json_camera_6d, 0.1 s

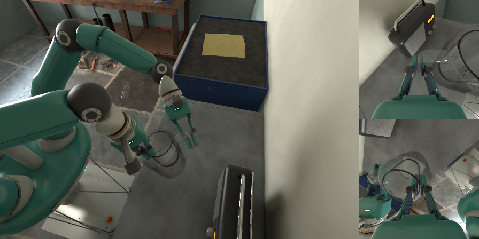R -87 92 510, 32 53 79, -86 50 1, 5. L 38 70 548, 40 91 -3, -92 40 -2, 8. Camera 662, -2 -60 -80
{"right": {"position": [-0.087, 0.092, 0.510], "rotation": [0.391, 0.683, -0.617, -0.863, 0.504, 0.011], "gripper": 0.005}, "left": {"position": [0.038, 0.070, 0.548], "rotation": [0.003, -0.033, -0.999, -0.915, 0.402, -0.016], "gripper": 0.008}}

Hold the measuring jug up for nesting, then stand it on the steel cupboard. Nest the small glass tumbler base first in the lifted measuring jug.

{"right": {"position": [-0.078, 0.108, 0.533], "rotation": [0.392, 0.683, -0.617, -0.862, 0.507, 0.014], "gripper": 0.000}, "left": {"position": [0.038, 0.069, 0.548], "rotation": [0.006, -0.034, -0.999, -0.916, 0.401, -0.019], "gripper": 0.000}}
